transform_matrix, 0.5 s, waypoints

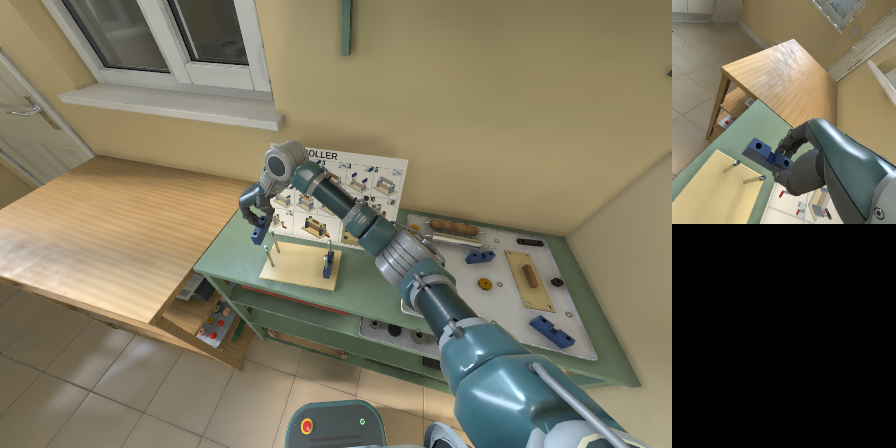R 561 173 160, 0 -2 -100, 25 97 -2, 13, tips 16 33 123, 24 61 125, 7 62 125, -10 42 56, -22 42 51. Base. Head -3 48. Camera 133 -5 620, 66 -4 -75, -6 -100 0
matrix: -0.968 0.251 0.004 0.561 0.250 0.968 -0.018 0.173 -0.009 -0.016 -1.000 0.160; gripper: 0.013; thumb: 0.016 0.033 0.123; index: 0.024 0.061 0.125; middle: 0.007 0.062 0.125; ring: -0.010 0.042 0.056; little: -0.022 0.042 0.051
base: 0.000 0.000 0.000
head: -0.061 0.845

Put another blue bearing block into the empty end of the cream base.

matrix: -0.968 0.251 -0.009 0.553 0.251 0.968 0.009 0.163 0.011 0.007 -1.000 0.157; gripper: 0.000; thumb: 0.017 0.048 0.118; index: 0.022 0.053 0.122; middle: 0.006 0.053 0.121; ring: -0.011 0.043 0.056; little: -0.021 0.041 0.051
